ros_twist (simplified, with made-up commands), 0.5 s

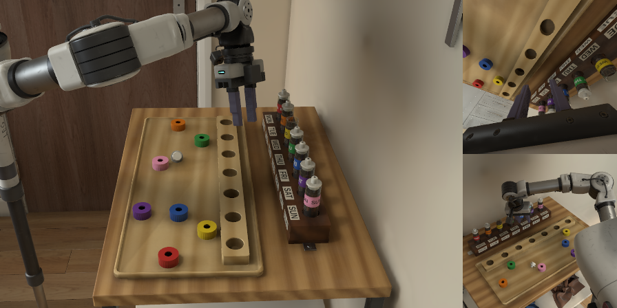R 726 196 157, 20 -28 -94, 47 87 -16, 36. Base. Camera 939 -804 696, -20 83 -53, 97 25 2

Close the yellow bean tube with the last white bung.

twist: {linear: {x: -0.132, y: 0.018, z: -0.050}, angular: {x: -0.22, y: -0.26, z: -0.58}}
gripper: {position: 0.039}
cmd_vel: {linear: {x: 0.000, y: 0.000}, angular: {z: 0.000}}
